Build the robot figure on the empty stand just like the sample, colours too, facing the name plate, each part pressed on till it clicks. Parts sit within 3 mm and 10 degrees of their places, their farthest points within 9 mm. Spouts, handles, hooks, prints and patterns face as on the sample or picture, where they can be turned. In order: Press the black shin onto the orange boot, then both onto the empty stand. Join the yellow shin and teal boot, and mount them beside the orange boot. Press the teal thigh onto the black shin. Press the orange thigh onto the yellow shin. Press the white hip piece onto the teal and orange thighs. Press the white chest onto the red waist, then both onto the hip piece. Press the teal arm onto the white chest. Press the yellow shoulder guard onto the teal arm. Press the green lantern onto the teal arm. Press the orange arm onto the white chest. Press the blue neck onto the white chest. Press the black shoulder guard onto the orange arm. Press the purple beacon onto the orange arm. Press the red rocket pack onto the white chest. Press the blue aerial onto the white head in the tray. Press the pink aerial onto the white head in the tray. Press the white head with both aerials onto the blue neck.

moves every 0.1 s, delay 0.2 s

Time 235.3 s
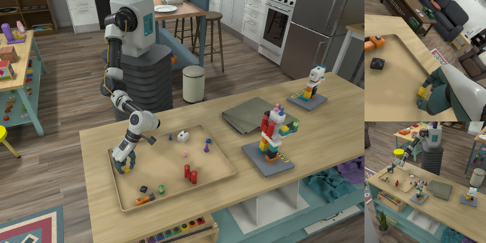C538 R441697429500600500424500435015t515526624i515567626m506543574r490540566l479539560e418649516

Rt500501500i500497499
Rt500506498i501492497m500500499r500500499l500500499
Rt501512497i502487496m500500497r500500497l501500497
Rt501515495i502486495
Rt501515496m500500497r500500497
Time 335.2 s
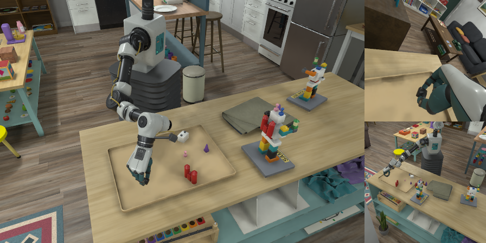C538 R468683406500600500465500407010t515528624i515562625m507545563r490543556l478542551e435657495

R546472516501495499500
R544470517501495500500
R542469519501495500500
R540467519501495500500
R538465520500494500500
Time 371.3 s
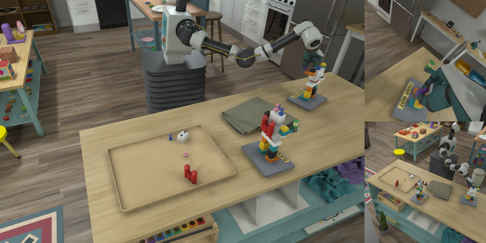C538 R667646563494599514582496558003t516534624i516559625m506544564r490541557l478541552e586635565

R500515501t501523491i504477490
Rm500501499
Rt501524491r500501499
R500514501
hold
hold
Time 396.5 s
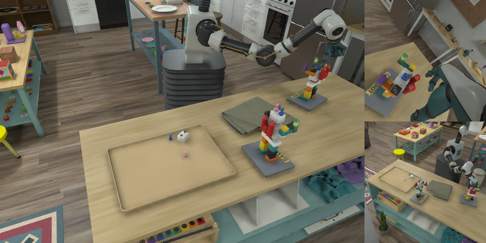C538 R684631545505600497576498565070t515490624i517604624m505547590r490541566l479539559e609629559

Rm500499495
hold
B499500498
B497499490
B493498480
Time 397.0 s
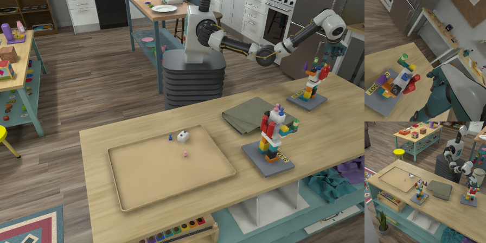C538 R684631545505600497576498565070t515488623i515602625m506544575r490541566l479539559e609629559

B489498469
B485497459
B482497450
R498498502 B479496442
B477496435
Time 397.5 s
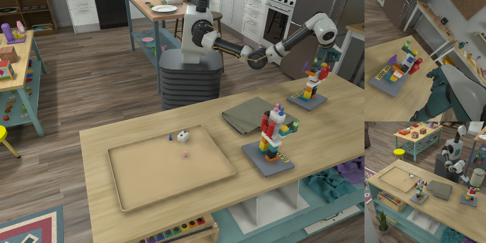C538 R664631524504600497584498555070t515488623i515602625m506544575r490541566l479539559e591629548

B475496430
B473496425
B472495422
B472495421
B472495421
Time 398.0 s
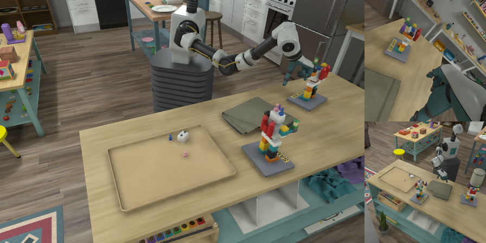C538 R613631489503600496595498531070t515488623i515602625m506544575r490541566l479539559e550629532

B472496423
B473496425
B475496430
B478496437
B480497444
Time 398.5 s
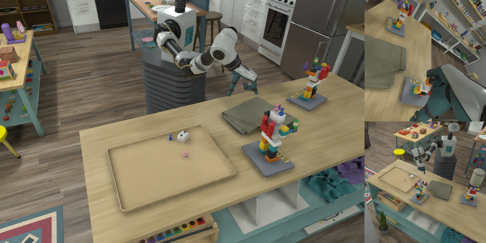C538 R551631469502600495600498502070t515488623i515602625m506544575r490541566l479539559e503629528

B483497451
B486497462
B490498471
B494499481
hold
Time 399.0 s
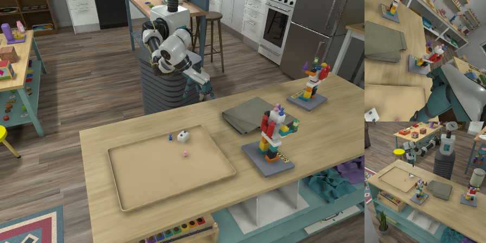C538 R511631466501600495599498485070t515488623i515602625m506544575r490541566l479539559e475629532

hold
hold
hold
hold
hold
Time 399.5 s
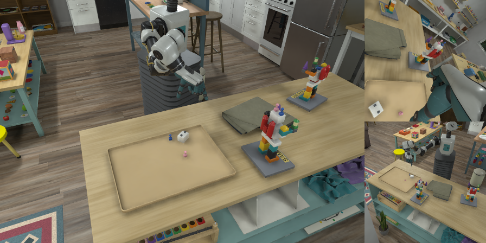C538 R511631466501600495599498484070t515488623i515602625m506544575r490541566l479539559e473629532

hold
hold
R495510500499499500500t500504501i500496500
R488523498497497499500t500512501i500488500
R481535498496496499500t500516501
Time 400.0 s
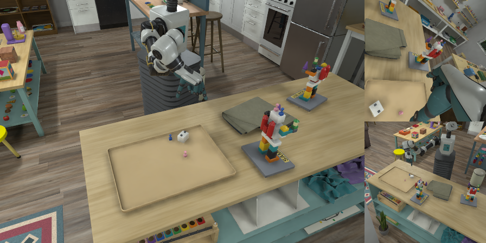C538 R510632466501600494599498484069t515488623i515601625m506544575r490541566l479539559e472630532

R478540499496495499500t500513500
R475544502495494499500t500512500i500491499
R474547506495493500500t500513500i500487500
R474547512495491500500t500514500i500486500
R474547518495489501500t500511500i500488500
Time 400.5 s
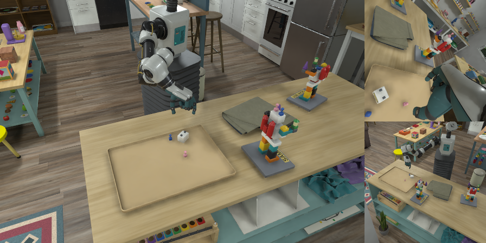C538 R499654465503599487600496494039t515509624i515583625m506544575r490541566l479539559e454646535

R475544524496488502500t500509500i500493500
R478543528497487502500t500507500
R484538527499489501500t500502500i500496500
R489533523500491501500t500503500
R494526515500495501500t500506499i500492499m500500499
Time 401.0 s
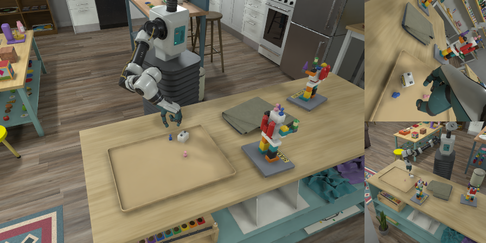C538 R488677476503598481599499514020t515523624i516572625m506544574r490541566l479539559e429656545

R497520507t500502500i499499500m501500500
R499510502t501512497i501489497m500500499r500500499l500500499
R500503501t500498500i500502500m500500501r500500501l500499500
hold
Ri499506502l500500501
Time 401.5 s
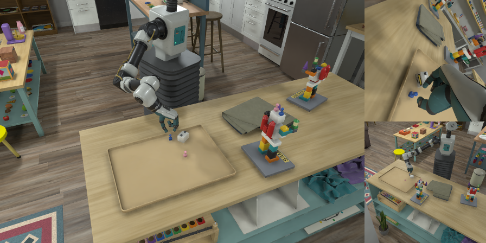C538 R486686479504598481598500518007t516531623i516563624m506543574r490541565l479539559e425658548

Rt500497501
hold
R500499501
R500505501
R499511501500499500500
R499519501
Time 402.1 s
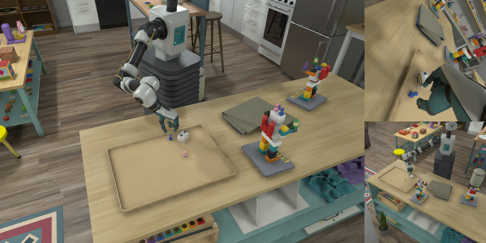C538 R486687479503598481598500518017t515525624i515569626m506543575r490541566l478539560e425659548

R499521501500499500500
R500520501500499500500
R500515502
R500507502499499500500
hold
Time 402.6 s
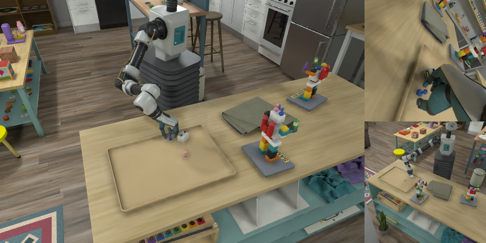C538 R486697479504598482598500520017t515525624i515569626m506543575r490541566l478539560e427662550

R500498501
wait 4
R500498500
hold
hold
hold
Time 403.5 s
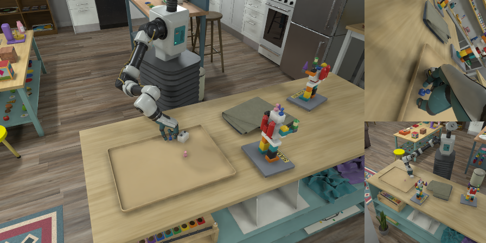C538 R485698479504598481598500521017t515525624i515569626m506543575r490541566l478539560e427663550

Rt500506500i500494500
hold
Rt500506500i500494500
Rt500505500i501493500
Rt500504500i501494500
Rt500504500i501493500
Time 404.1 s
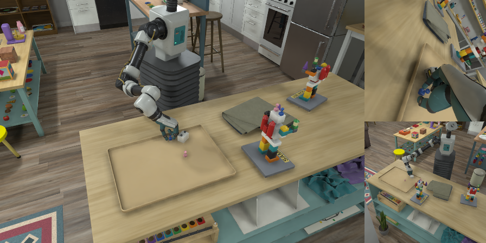C538 R486697479504598481598500521008t515531624i515563626m506543575r490541566l478539560e427663550

Rt500501500i500497499
Rt500506498i501492497m500500499r500500499l500500499
Rt501512496i502488495m500500497r500500497l501500497
Rt501516495i502486495
Rm500500497r500500497
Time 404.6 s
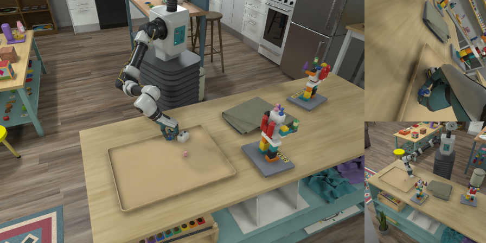C538 R485698479504598481598500521004t515532625i516558626m506544574r490541566l478539559e427663550

Rt502515495i502486495m500500497r500500497l501500497
Rm500500497
Rm500500497r500500497
Rm500500497r500500497l500500498
hold
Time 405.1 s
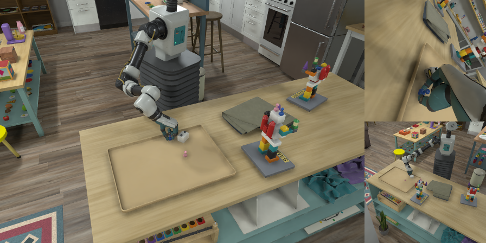C538 R485698479504598481598500521002t515534624i516558625m506544570r490540561l479539555e427663550

Rm500500497r500501497l500500498
hold
Rm500500497l500501499
Rm500500497r499501498l500501499
R500493502
R500485502
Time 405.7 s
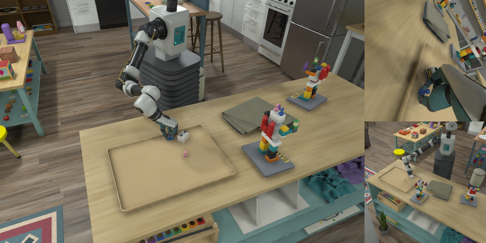C538 R486698479504598481598500521003t515534624i516558625m506544564r490541557l479540552e427663550

R502474501500502501500m500501499r500501499l500501499
R504467501500504502500
R508470502501508503500
R513481503501514505500
R517491504500518505500
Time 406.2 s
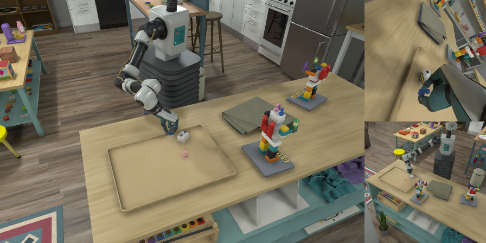C538 R487686479501598481599502515003t515534624i516558625m506545563r490543556l478541551e427660548

R519493504499520504500
R518493503499520502500
R516492504499520501500
R515492504498520500500
R515490504498520499500
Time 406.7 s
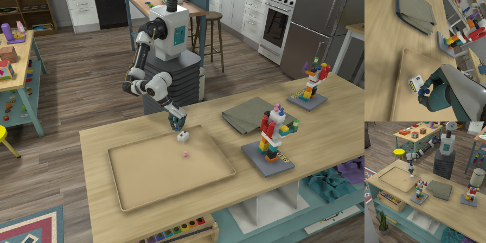C538 R495683480489598483598508482003t515534624i516558625m506545563r490543556l478541551e437667550

R515490505498519498500
R514489505497519497500
R512492505497518496500
R509496505497516496500
R506504504498511497500
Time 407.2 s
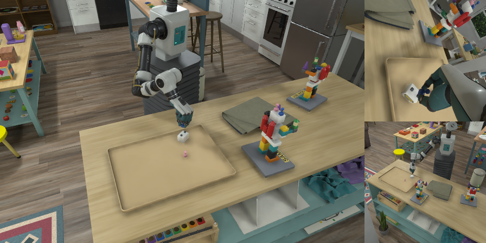C538 R502679482488598483585501448003t515534624i516558625m506545563r490543556l478541551e448674554

R503511503
R501513502500502500500
R500507501
R500501501500500500500
hold
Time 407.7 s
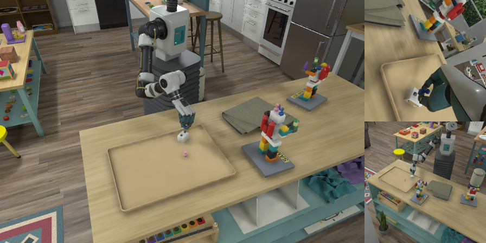C538 R504684482489598483581499441003t515534624i516558625m506545563r490543556l478541551e450678558

hold
R499501502498502500500
R499504502497504499500
R500506502498504499500
R500505501499502500500
R500505501
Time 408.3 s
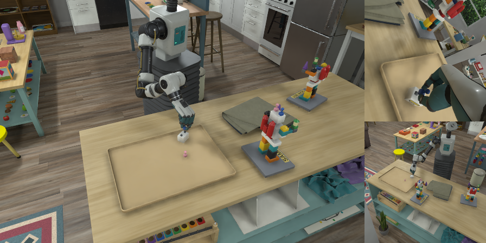C538 R503685482489598481579497439003t515534624i516558625m506545563r490543556l478541551e449679560

R500504501
R500504501
R500503501
R500501501
hold
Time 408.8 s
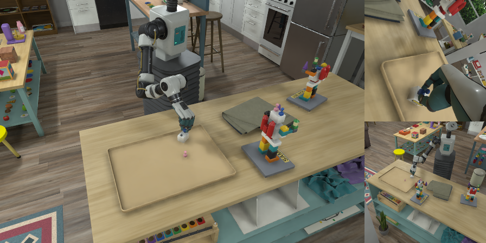C538 R503688482489598481578497438003t515534624i516558625m506545563r490543556l478541551e449681561

hold
Rt501507498i501493498
Rt501500500i500499500
Rt500498500i500502500
Rt500496500i500504500
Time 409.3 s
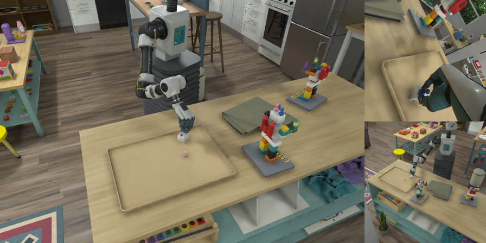C538 R503689482489598481578497438004t515533624i516559626m506545563r490543556l478541551e449681561

hold
hold
Ri499502500m500500502r500498503l501498502
Rm500499507r500498506l500498505
Rm500499505r500499505
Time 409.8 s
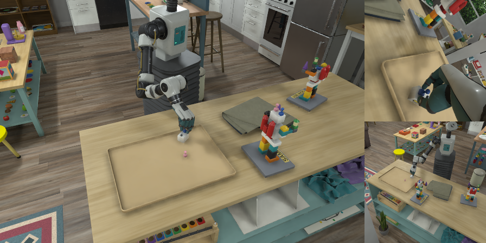C538 R503689482489598481578497438010t515529624i516563626m506545563r490542556l478541551e449681561

Rm500499507r500500503l500500503
R500497501m500500505r500500502l500501503
R500494501m500500505r500500502
R500492502499500499500r500500502l500500503
R500492503497499497500m500500502r500500502
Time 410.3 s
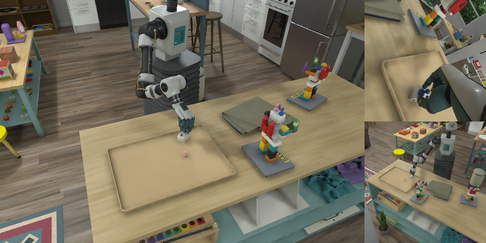C538 R503688482489598481578497438010t515529624i515564626m507544572r490541562l478540557e449680561

R499495503497499496500r500500502l501500501
R499497503498499497500r500500502l501500501
R500498502
hold
hold
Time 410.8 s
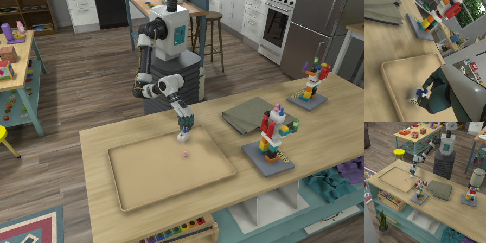C538 R503686482493597478579492439010t515529624i515564626m507544574r490541565l479539560e445680562

R501499501t500505500i501493500
hold
Ri501493500
Rt500504500i501493499
R500498501500500501500t500501500i501496499
Rt500506498i501493497m500500499r500500499l500500499
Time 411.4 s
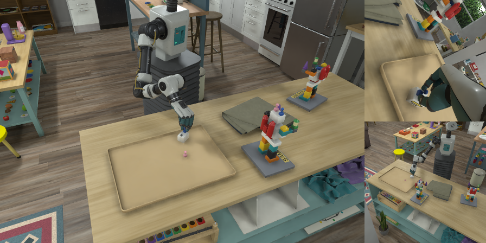C538 R503687482493597478579492439003t515533624i516558626m507544574r490541565l479539560e446680562

Rt501507497i501493497m500500497r500500497l500500497
R501499501t501508498i501492498
R501502501m500500497r500500497
R500506502t501504499m500500497r500500497l501501498
R500509502t501506498i501494498m500500497l501501498
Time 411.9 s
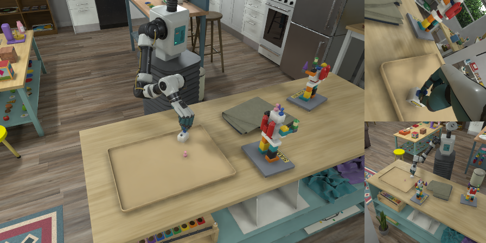C538 R504686482492597478579493439000t515536623i517553625m507544571r490541563l479539557e447680562

R500512502t501508498i501493497m500500497r500500497l501501498
R499513501t502509498i502492497m500500497l500500498
R499514501t502510497i502491496m500500497r500501497l500500498
Rt502510497i502489496m500500497l500500498
Ri502489495m500500497l500501498
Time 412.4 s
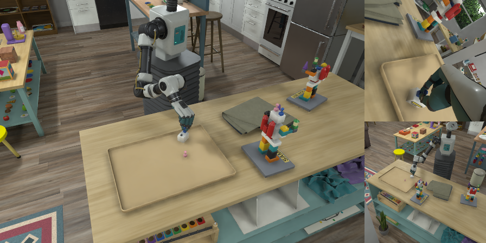C538 R504687482493597476579491439000t514537623i517553625m507544566r490541558l479540553e446681562

Rt502511497m500501498r499501498
Rm500501498l500501499
hold
R500511501
R500507501
R500504501
R500501501
R500500501
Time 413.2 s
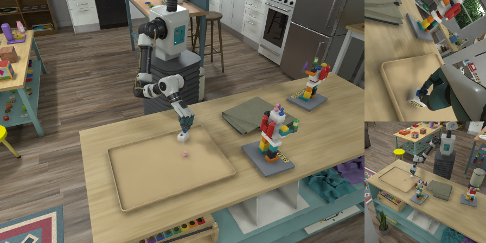C538 R503687482493597477579492439000t514538623i517553625m507545563r490542556l478542552e446681562

R501499501
hold
hold
R500499502
hold
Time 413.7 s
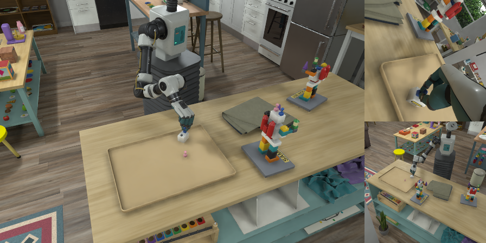C538 R504687482492597478579493439000t515538624i518553625m507545563r490542556l478542552e447680562

hold
Rt501508497i501491497r500501500
Rt500503499i500497499
Rt500499500i500501500r500499500
Rt500497500i500503500r500499500
Rt500495500i500505500
Rt501486500i499515500m500499505r500500503l500500502
Rt501484501i498517500m500499504r500499504l501498505
Rt501490501i498513500m500498508r500499508l500499503
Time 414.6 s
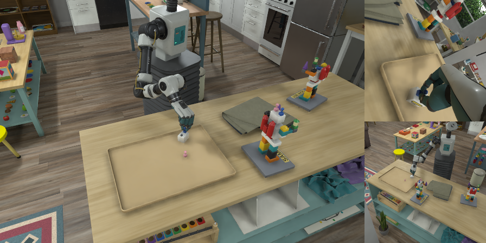C538 R503687482492597478579493439004t514532624i517559625m507545563r490542557l478542552e446680562

Rt500498501i498504501m500500506l501497504
Rt500502500i499499500m499500506l501498503
Ri500497500r500500502l501499504
Ri500498500m500500502r500500502l500500502
R500497501
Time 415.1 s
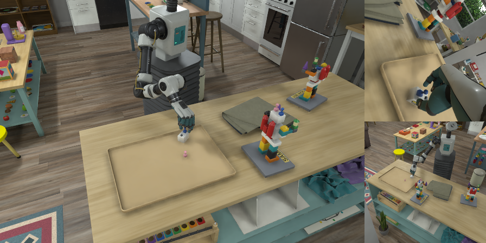C538 R503687482492597478579493439017t515524624i515570625m506543573r490540565l479538559e446681562

R500490501m500500501
R500481500
R500472493501502499500
R500470483502504499500
R500479467504508498500
R500493453507511496500
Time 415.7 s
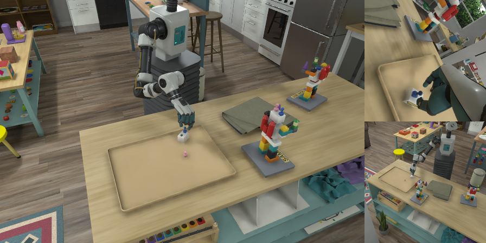C538 R503679480493597479578492438017t515524624i515569625m506543574r490540566l478539559e449676556

R500503447509513495500
R499508447509513495500
R499514458508512495500
R500519469507509496500
R500521483504506498500
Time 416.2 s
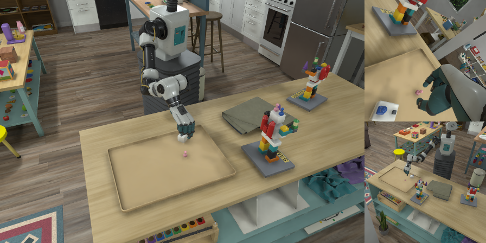C538 R503679457497600494564498423017t515524624i515569625m506543574r490540566l478539559e463662544

R500518494
R499511501
R499504502
hold
R500498501500500500500
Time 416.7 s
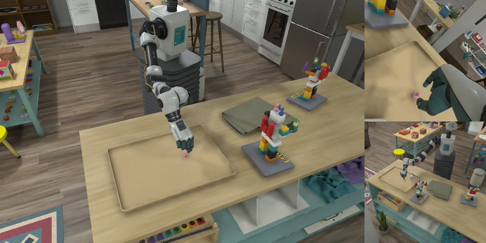C538 R503688450499600500558500419017t515524624i515569625m506543574r490540566l478539559e466660543

hold
R501498502
hold
hold
R500498502
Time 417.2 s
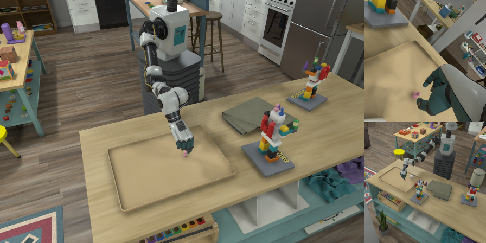C538 R503688450500600500558500419017t515524624i515569625m506543574r490540566l478539559e466660543

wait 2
R500503502
R500509502
R500516502500501499500
R500518502
R500516502500501500500
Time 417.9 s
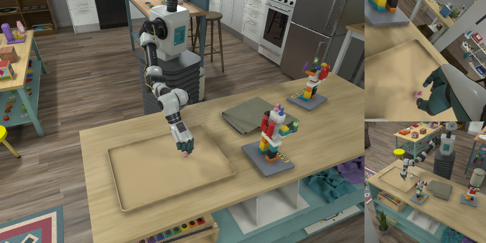C538 R503692451500600500558500419017t515524624i515569625m506543574r490540566l478539559e465661544

R500511501500501500500
R500505502
R500501502
hold
hold
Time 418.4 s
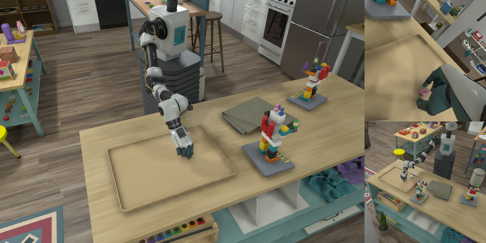C538 R503698451500600500557500418017t515524624i515569625m506543574r490540566l478539559e465663545

hold
hold
R499497501
hold
hold
R500498501
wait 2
Rt500504500i500495500
hold
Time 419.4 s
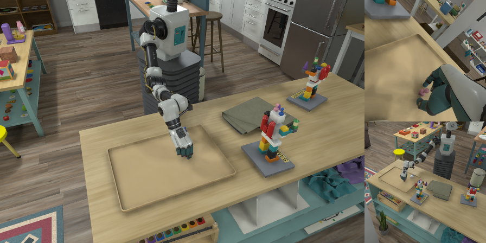C538 R503697450500600500557500418017t515524624i515569625m506543574r490540566l478539559e466663545

Rt500504500i500495500
Rt500504500i500495500
Ri500495500
Rt500503500i501494500
Rt500504500i501494500
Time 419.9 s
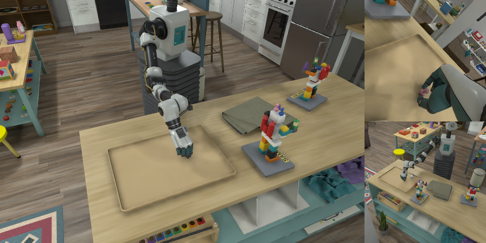C538 R503697450500600500557500418007t515530624i515562626m506543574r490540566l478539559e466663545

Ri501494500
Rt500502500i500497499
Rt500507498i501492497m500500499r500500498l501501499
Rt501513496i502488495m500500497r500500497l501501497
Rt501514495i502487495
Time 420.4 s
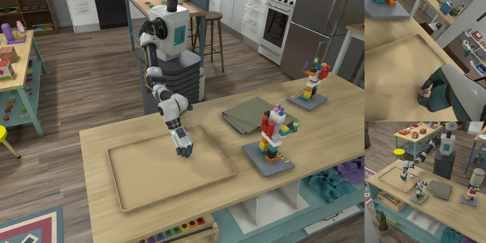C538 R503697450500600500557500418004t515532625i516557626m506543574r490540565l479539559e466663545

Rt501515495i502486495m500500497r500500497
Rm500500497r500500497l500500498
Rm500500497l500500498
Rt502514496i503485495m500500497r500500497l500501498
hold
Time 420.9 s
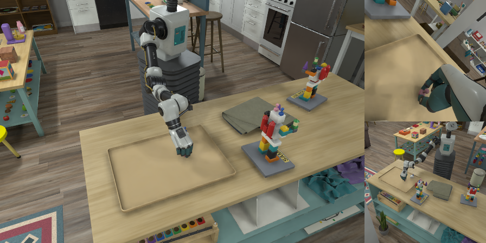C538 R503697450500600500557500418003t515533624i516557626m506544569r490540561l479540555e466663545

Rm500500497r500501497l500501498
hold
Rm500500497r500501497l500501498
hold
R500497502m500501498r500501498l500501499
R500490502
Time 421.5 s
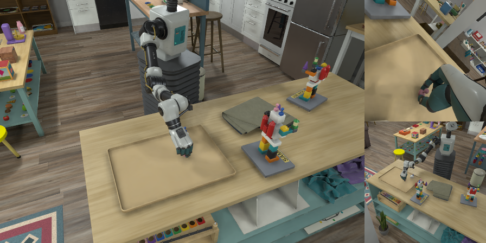C538 R503697450500600500557500418003t515532624i517557626m506544565r490541557l478541552e466663545

R500481502
R499469502
R498463506499499499500
R493462519498495498500t503515495m500500499r499501500
R489467534498491498500
